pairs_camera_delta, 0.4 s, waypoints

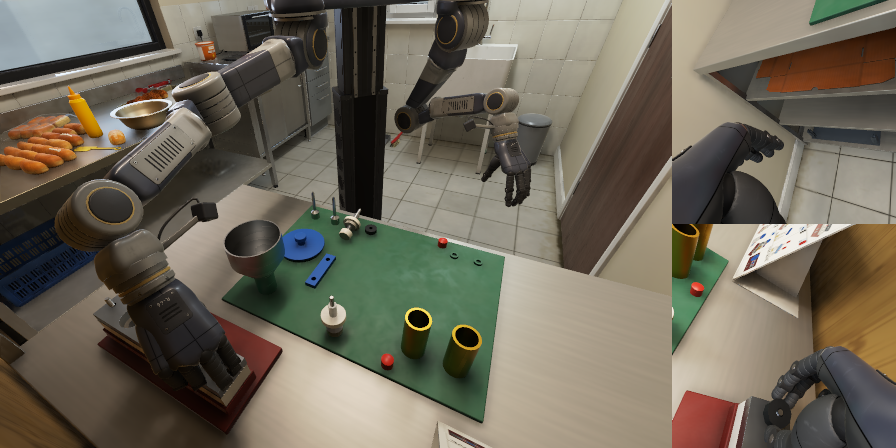R -161 190 415, 6 78 62, 73 40 -56, 24, tips 15 27 125, 24 67 126, 6 65 126, -10 40 66, -22 39 59. L 460 -97 863, 3 72 69, -26 -66 70, 96, tips 15 12 123, 21 -106 124, 4 -106 125, -13 -107 122, -28 -104 102. Base. Camera 1321, -6 -78 -63

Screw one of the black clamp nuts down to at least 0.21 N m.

R: position x=-2 y=-1 z=+0 rotation rx=+0.8 ry=+11.9 rz=+10.0 grip=-17 thumb thumb_x=+2 thumb_y=+17 thumb_z=-6 index index_x=-1 index_y=-9 index_z=-3 middle middle_x=+0 middle_y=-7 middle_z=-4 ring ring_x=+0 ring_y=+0 ring_z=-3 little little_x=+1 little_y=+0 little_z=-3 | L: position x=+0 y=+0 z=+0 | base forward=+0 left=+0 turn_left=+0.0
